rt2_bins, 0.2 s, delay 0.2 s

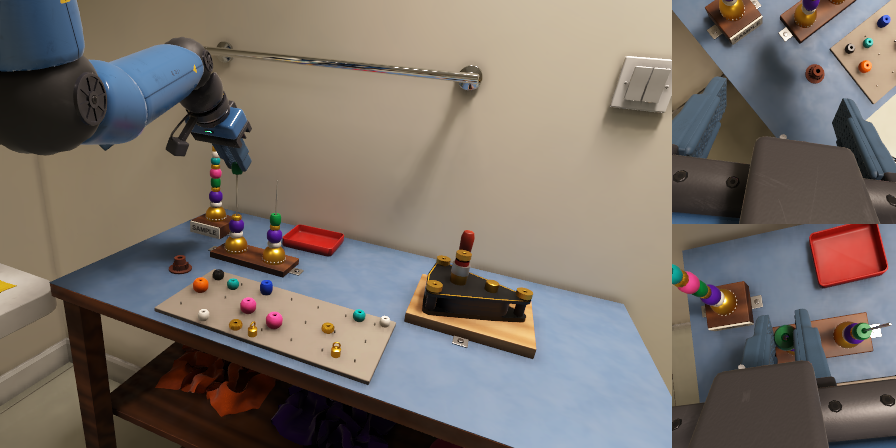R 596 -60 202, 64 3 -77, 5 -100 0, 20. L 464 120 239, 45 -45 -77, -70 -71 0, 94. Camera -67 -547 399, 86 35 -36, 41 -91 10

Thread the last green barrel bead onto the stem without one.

0 128 128 102 128 128 128 255 128 128 128 128 128 128 0
